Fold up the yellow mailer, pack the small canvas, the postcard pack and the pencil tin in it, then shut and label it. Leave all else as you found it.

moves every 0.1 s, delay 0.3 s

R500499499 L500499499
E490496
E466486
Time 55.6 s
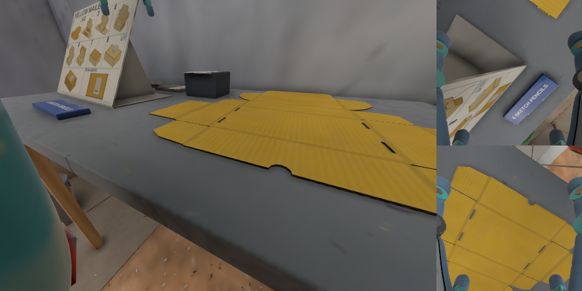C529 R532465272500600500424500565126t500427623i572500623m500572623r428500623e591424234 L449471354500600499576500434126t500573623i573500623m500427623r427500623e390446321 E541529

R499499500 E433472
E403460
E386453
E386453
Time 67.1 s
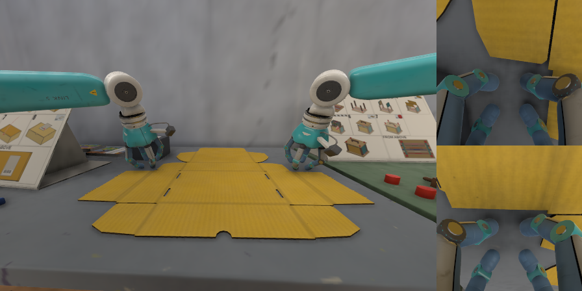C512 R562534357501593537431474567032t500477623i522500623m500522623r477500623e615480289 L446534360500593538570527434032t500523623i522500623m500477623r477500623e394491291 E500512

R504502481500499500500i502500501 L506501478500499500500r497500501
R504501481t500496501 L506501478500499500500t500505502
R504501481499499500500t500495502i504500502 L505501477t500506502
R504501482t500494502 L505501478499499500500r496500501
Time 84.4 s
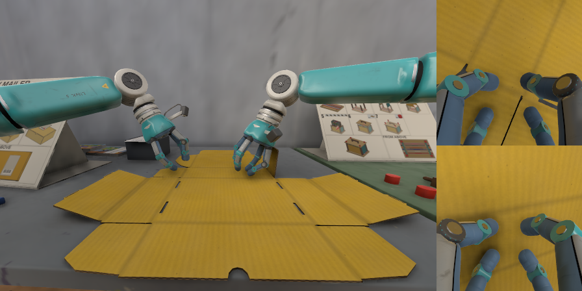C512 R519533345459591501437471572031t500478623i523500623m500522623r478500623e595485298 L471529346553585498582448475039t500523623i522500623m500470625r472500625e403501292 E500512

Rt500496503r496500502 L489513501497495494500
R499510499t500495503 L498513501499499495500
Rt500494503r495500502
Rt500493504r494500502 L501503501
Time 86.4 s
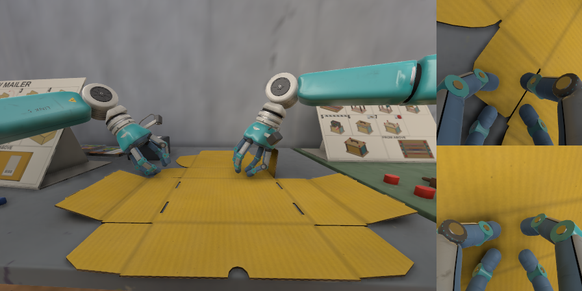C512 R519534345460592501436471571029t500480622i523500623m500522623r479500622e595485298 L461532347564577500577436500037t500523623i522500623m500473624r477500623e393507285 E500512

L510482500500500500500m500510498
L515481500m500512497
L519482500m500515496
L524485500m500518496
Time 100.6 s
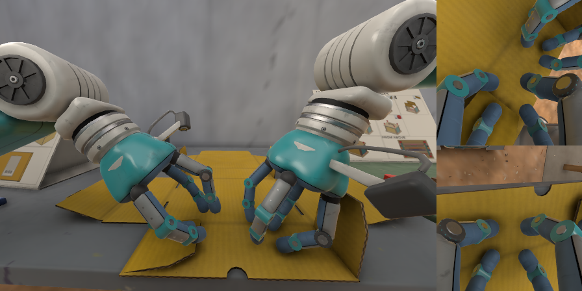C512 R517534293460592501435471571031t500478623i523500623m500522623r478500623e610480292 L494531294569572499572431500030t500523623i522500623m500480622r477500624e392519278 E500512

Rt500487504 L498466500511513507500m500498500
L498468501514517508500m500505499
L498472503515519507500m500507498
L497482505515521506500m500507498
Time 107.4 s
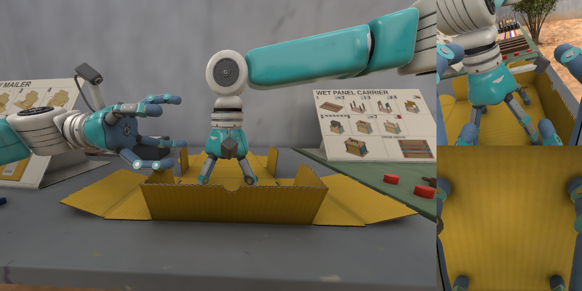C512 R505536321500600500431500573126t500427623i573500623m500573623r427500623e574473303 L481506314600500496496446416105t500559623i560500623m500441623r448500625e378519264 E500512

R501471498 Lr480500496
R500453497t500498500i501500500m500500499r501500500 Lr477500495
R500450490t500494498i503500499m500502499r496500498 Lr475500494
R500456481t500494498m500503499r495500498 Lr473500494
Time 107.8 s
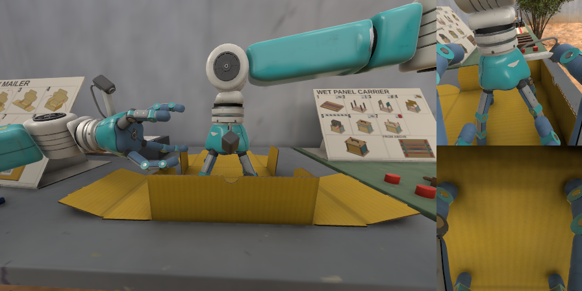C512 R506532321500600500431500572123t500434625i570500625m500570624r432500625e575472302 L481508318600501498499441419105t500559623i560500623m500441623r452500625e380520266 E500512

R501475470t500496498e507481496 Lr472500493
R501498461i501500499 Lr471500492
R501522469 Lr471500491
R501540486 Lr470500490
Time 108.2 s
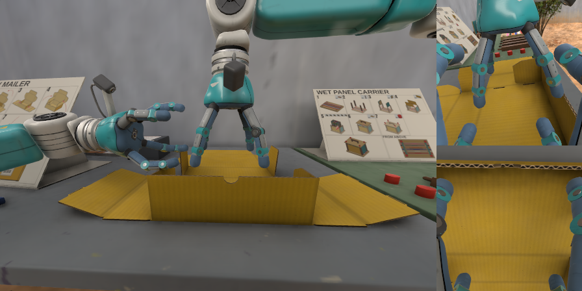C512 R506513315499600500431499572126t500429624i572500624m500572623r429500624e577462301 L481508318600500498499441419105t500559623i560500623m500441623r449500625e380519266 E500512

R500544497 Lr470500489
R499536499 Lr469500488
R499528499
R500523500 Lr469500487
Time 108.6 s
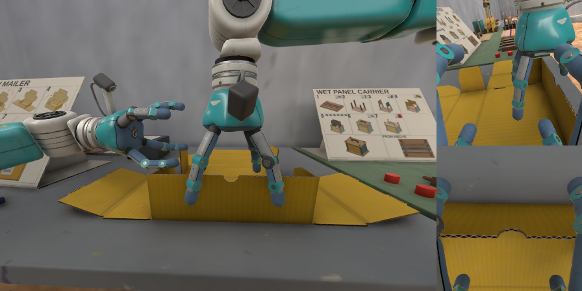C512 R506525304500600500431499572126t500428623i572500623m500573623r428500624e578464302 L481507319600500498499441419105t500559623i560500623m500441623r446500625e380519266 E500512

R500515500 Lr468500486
R501509500 Lr468500486
Lr467500486
hold
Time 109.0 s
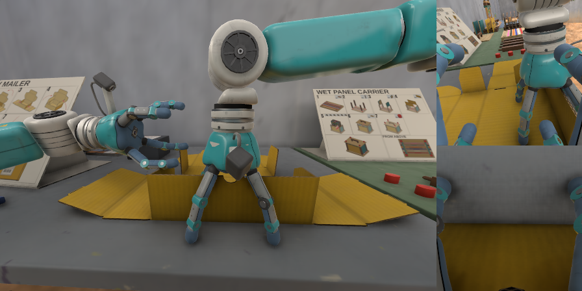C512 R506536305500600501431499572126t500428623i573500623m500573623r426500623e578472303 L481507319600500498499442419105t500559623i560500623m500441623r445500624e380519267 E500512

Lr466500486
Rm500499501r502500501 L499502499r466500485
L499490503r465500485e499492504
Rt500500501 L499486516496500500500e503488512
Rm500498501 L500489534488498500500r481500490e511488520
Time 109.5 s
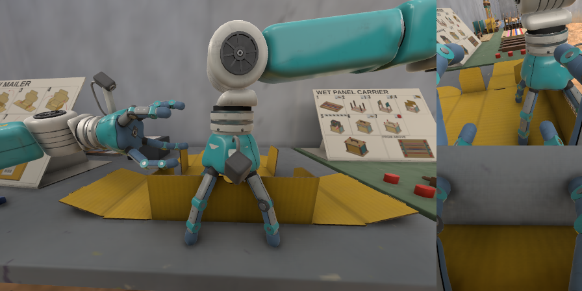C512 R506536305500600502431498572126t500427623i573500623m500573623r426500623e577472303 L481507319600500498499442419105t500559623i560500623m500441623r444500624e380519267 E500512

Rr503500502 L501493546482496499500r501500500e517489524
Rm500498500 L502496550480496499500r517500507
L502499549480495500500r521500508
Rt500501500i499500501 L503501546480495500500r519500507
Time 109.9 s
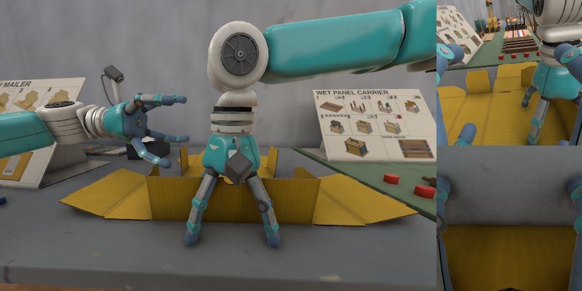C512 R506536305500600502431498572126t500427623i573500623m500573623r426500623e577472303 L481502327600501499500434424105t500559623i560500623m500441623r417500614e382514272 E500512

Rr504500501 L502505540479495499500
Rm500498501 L501509534477494498500
L500514529476494498500
L500519525478496498500
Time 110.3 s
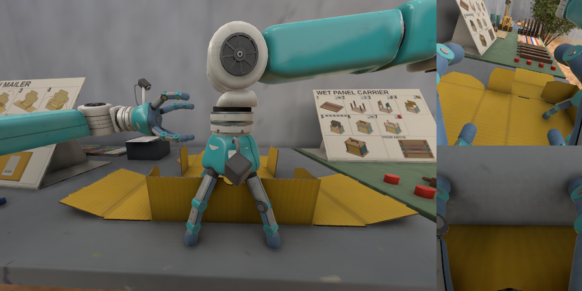C512 R506536305500600503431498572126t500427623i573500623m500573623r426500623e577472303 L481502348600500506503415448105t500559623i560500623m500441623r435500622e392509283 E500512

L500519516483497498500r501500500
Rr505500502 L500518504488499499500
R501508500i498500500 L499511493495500500500
Rm500497501 L499502485502501501500
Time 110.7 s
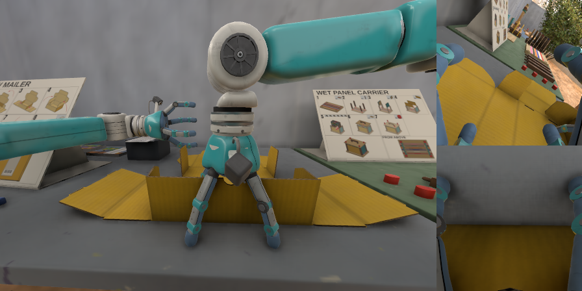C512 R506536305500600502431498572126t500427623i573500623m500573623r426500622e577472303 L481508361599500513503402481105t500559623i560500623m500441623r439500623e400508288 E500512

Rt500502500m500497501r506500502 L499494481507501501500
Rm500497502 L500488480510502501500
Ri498500501r506500503 L501487478510504501500
Rt500502501 L501488476510504501500m500499500
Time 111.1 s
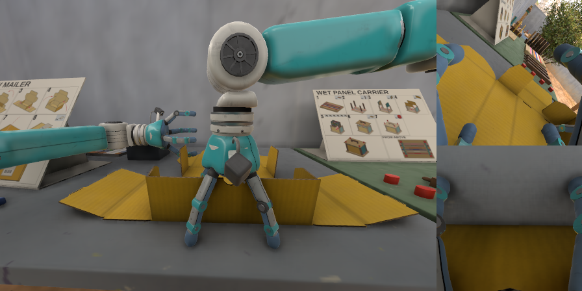C512 R506536305500600502431498572126t500427623i573500623m500573623r426500622e577472303 L481513359599501513503401490105t500559623i560500623m500441623r440500623e398510287 E500512

Rm500497502r507500503 L501490475510504501500e485499491
L500492474510504501500e485499490
L500494473509503500500e486502489
Rt500502502m500497501r507500503 L500497473509503500500
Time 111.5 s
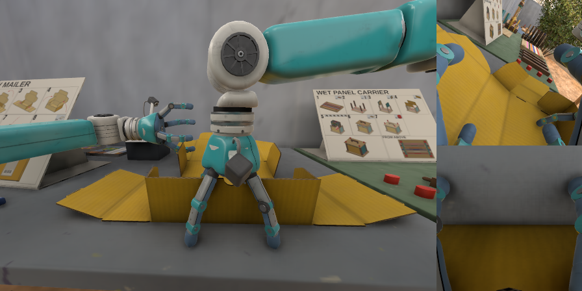C512 R506536304499600503431498572126t500427622i573500623m500573623r426500623e577472303 L481507351600501510503404473106t500559623i560500623m500440623r440500623e392511283 E500512

L500500473509504500500
Rr508500503 L499502473509504500500
Rt500503501 L499505474509503500500
Rm500497501 L499507476509503500500
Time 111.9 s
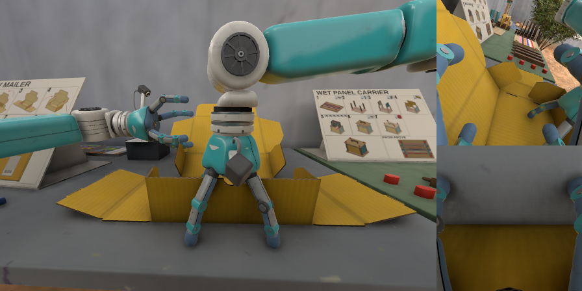C512 R506536305499600503431498572126t500427623i573500623m500573624r426500623e577472303 L481504340600501505503410457105t500559623i560500623m500441623r440500623e387511279 E500512

L499509477509503500500m500497499
Rr508500503 L499512479509503500500m500496499
Rm500497501 L500514484507503500500m500495499
Rr509500503 L500516490504502500500m500493498
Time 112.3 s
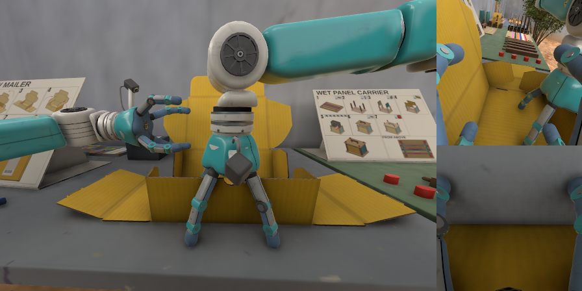C512 R506536305500600503431498572126t500427623i573500623m500573623r426500623e577472303 L481506328600501500501419441103t500559623i560500623m500443624r440500623e382515272 E500512

Rt500503500 L500514495502501500500m500490498
Lm500488497
Lm500486497r492500498
Rt500503501 Lm500484497r490500498
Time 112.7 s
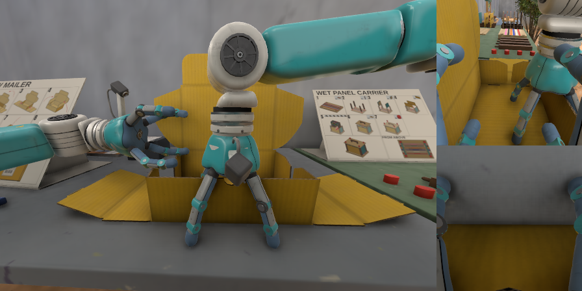C512 R506536305500600502431498572126t500427623i573500623m500573623r426500623e577472303 L480509322600500497498427432099t500559623i560500623m500448624r446500624e381518269 E500512

Lm500483496r488500497
R501499501m500496501r510500504 Lm500482496r487500497
R501486501 Lm500482495r486500497
R500468502t500501501i499500501 Lm500480495r485500497
R499452502499501500500t500499500i499500500m500500499r500500499 Lm500479494r485500496
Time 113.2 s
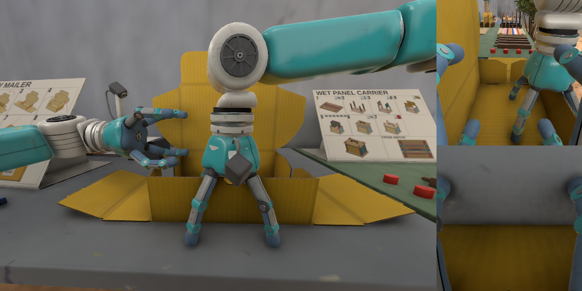C512 R506536305500600502431498572126t500428623i573500623m500573623r427500623e577472303 L481509322600501497498427432100t500559623i560500623m500447625r447500624e381518269 E500512

R504449502498505501500t500508499i491500499m500493499r503500497e507471495 L499511500m500479494r485500496e502506497
R512454503497512503500t500511499i489500499m500490499r505500497 Lm500479493r485500495e501505497
R525467503494524506500t500511499i490500499m500489499r507500498 Lm500478492r485500495
R538480504490538510500t500508500i489500500m500489500r509500499 Lr484500495
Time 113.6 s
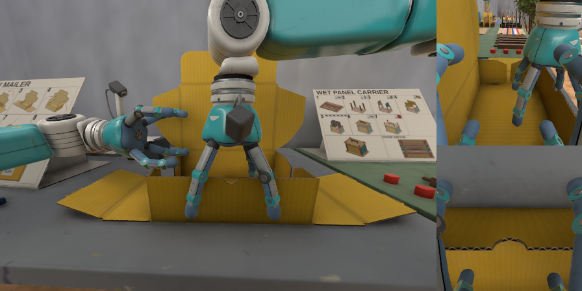C512 R506521305500600500432499573126t500430624i571500624m500569624r435500626e579462301 L481509322600501497498427432101t500559623i560500623m500445625r444500624e381517269 E500512

R546489505488545512500t500506500i489500500m500495500r510500500 Lm500478492
R549492505488547512500t500505500i495500500m500494500r505500500 Lm500477492
R548492505488547512500t500506500i495500500m500495500r504500500e565501462
R548492505488547512500t500500501i492500500m500491500r508500500e558498456
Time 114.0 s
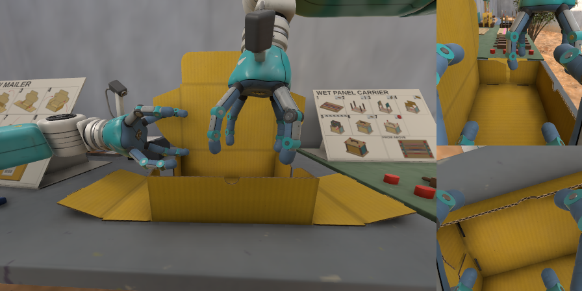C512 R516509306489599494461501592102t500442623i558500623m500557623r443500623e593459298 L481509322600501496498427432102t500559623i560500623m500444624r441500623e381517269 E500512

R548495505488545512500t500513500i472500496m500473497r528500496e553500451 Lm500476491r490500496
R548499507488542513500t500502500i500500499m500499500r500500499e547501447 Lm500476491
R550505511491530515500i507500500m500506500r493500500 Lr491500497
R553514514496513517500 Lm500476491r492500497
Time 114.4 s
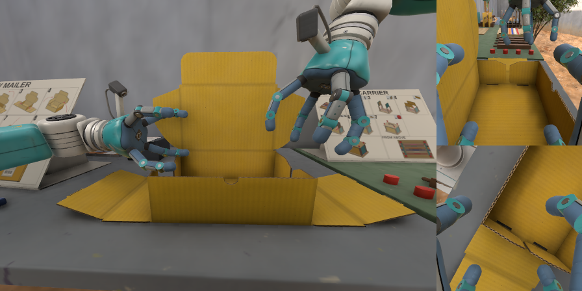C512 R540505308462592494538521590087t500448624i547500623m500548623r453500623e627460276 L481509321600501496498427432103t500559623i560500623m500443624r438500623e381517269 E500512

R552520516500503518500 Lm500476491
R547524516501500518500m500503500 Lm500475491r493500498
R535527513501499516500 Lr493500498
R521531507501499514500 Lm500475490r494500498
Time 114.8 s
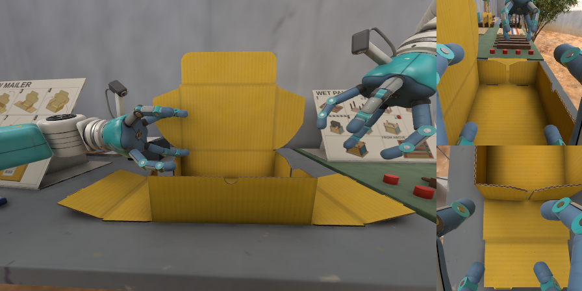C512 R559508312443582501560541569083t500451623i547500623m500547623r453500623e639463259 L481509321600501496498427432104t500559623i560500623m500442624r438500623e381517269 E500512

R511531503501500513500
R506528502500500511500 Lr495500498
R502519501500500507500
R500508501e500502501
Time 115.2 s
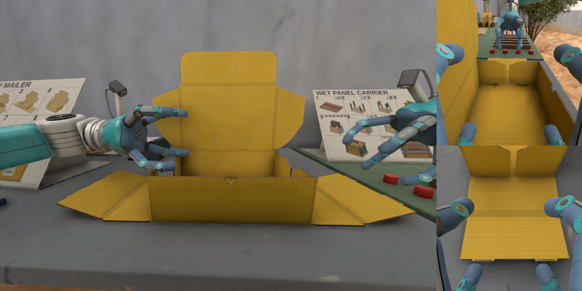C512 R575521317422563502546555570086t500450623i549500623m500550623r451500623e644472251 L481509321600501496498427432105t500559623i560500623m500441624r438500623e381517269 E500512

Lr495500499
Lm500475490
hold
hold
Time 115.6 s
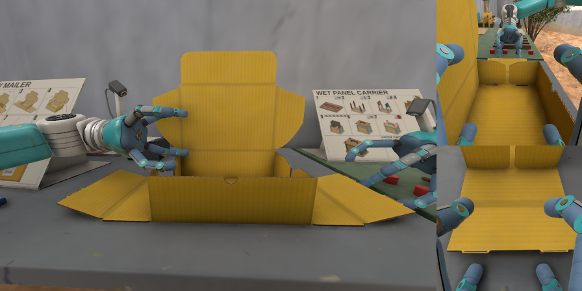C512 R576527317417555503541559570086t500450623i549500623m500550623r451500623e644476252 L481509321600501496498427431105t500559623i560500623m500441624r439500623e381517269 E500512

hold
R499499502
R499499503 Lm500474489r495500498
hold
hold
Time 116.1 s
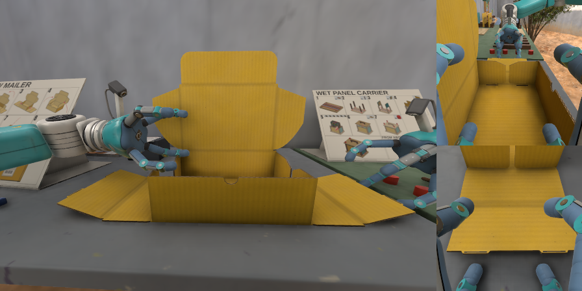C512 R576527317417556503541558570086t500450623i549500623m500550623r451500623e644475252 L481509321600501496498427431105t500559623i560500623m500441624r440500623e381517269 E500512

R499500501i501500500r499500500 Lr495500499
R495502501500500502500t500499500m500501500
R491503501500500505500t500497500i504500500m500504500r496500500
R488501502500500506500
R487498503500500506500t500497500i504500500m500504500r496500500e499514502 Lm500473489
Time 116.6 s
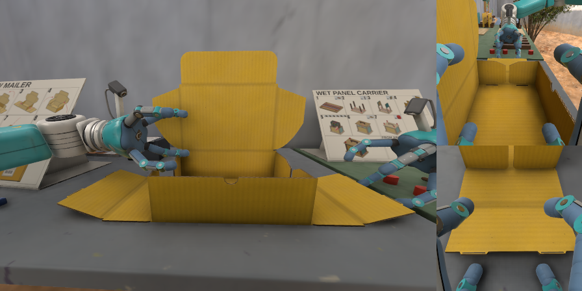C512 R576527317417556503541558570086t500450623i549500623m500550623r451500623e644475252 L481509321600501496498427431105t500559623i560500623m500441624r440500623e381517269 E500512

R486496503500500507500t500496500i504500500m500504500r496500500e499517502
R486495503500500507500e499518501
R485492503500500507500t500496500i504500500m500504500r496500500e498518502
R485490503500500507500e498516501 Lm500473488
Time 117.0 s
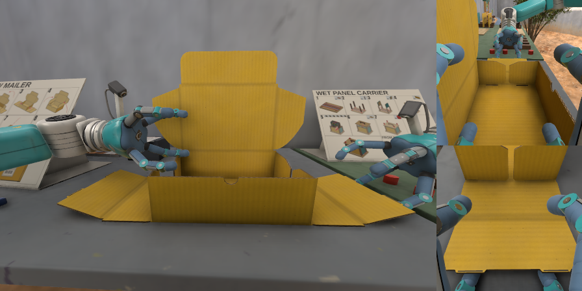C512 R571527318413549503536561570093t500447623i553500623m500553623r447500623e644480253 L481509321600501496498427431105t500559623i560500623m500441624r440500623e381517269 E500512

R484489502500500507500t500496500i505500500m500504500r495500500e498516500
R483488502500500507500i503500500r497500500e497516502
R482485502500500507500t500495500i505500500m500506500r494500500e497516501
R481482502500500507500t500497500i503500500m500504500r496500500e496516502 Lm500472488
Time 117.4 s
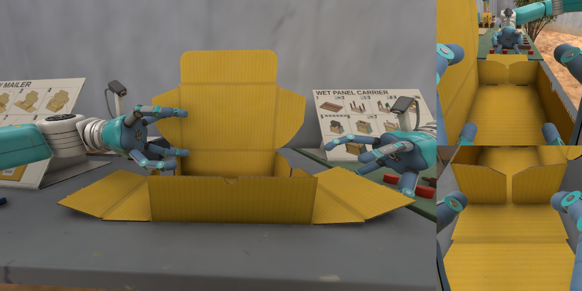C512 R564524318408539503530565570102t500443624i557500623m500558623r442500623e643487254 L481509321600501496498427431105t500559623i560500623m500441624r441500623e381517269 E500512

R481482502500500508500t500495500i505500500m500506500r494500500e495518503
R481482502500500509500e494520503 Lr495500498
R480484501500500509500t500495500i506500500m500505500r495500500e492523503
R480485502500500509500i504500500e490524504
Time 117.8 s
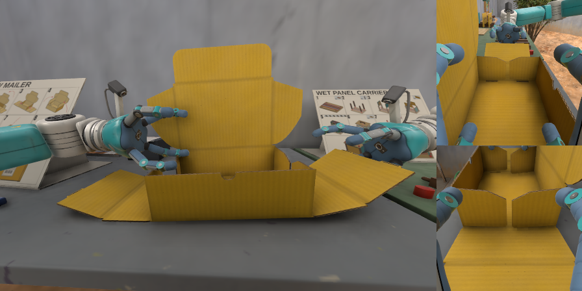C512 R557517318404529503523567570113t500438624i562500623m500564623r435500623e642494254 L481509321600501496498427431105t500559623i560500623m500441623r440500623e381517269 E500512

R480489502500500508500t500496500i504500500m500503501r497500501e489523506 Lr497500499
R477492502500500506500m500500501r501500501e488522507 Lr498500499
R477496502500500505500m500498501r503500502e487522507 Lm500473489
R481500502m500496502r505500502e487521505 Lr497500499
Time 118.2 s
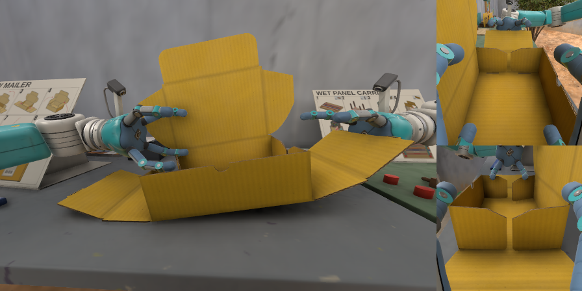C512 R549510319401517503514569571126t500432624i568500623m500573622r427500622e638503256 L480509321600501497499428431106t500559623i560500623m500440623r438500622e380517269 E500512

R488509502t500501500i498500501
R493515501500500500500t500506501i491500502m500489504r512500504
R496518501500500499500t500507502i489500503m500487504r514500505 Lr495500499
R497516501500500498500i492500502 Lr494500499
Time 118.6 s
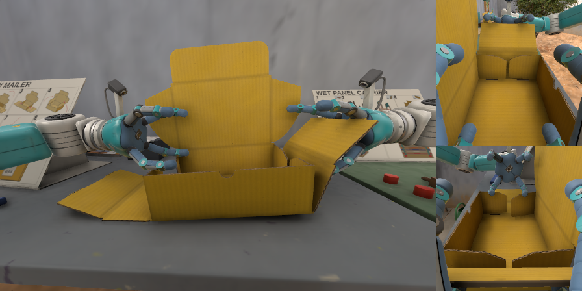C512 R540508319401511503510570571126t500430623i570500623m500575622r424500622e633511258 L481509321600501496498428431106t500559623i560500623m500440623r441500623e380517269 E500512

R497511501t500504501m500489503
Rm500495502r505500502 Lm500476490r494500499
Ri497499500m500499500r502499500
Rm500498501r499500500 Lm500477490r494500499
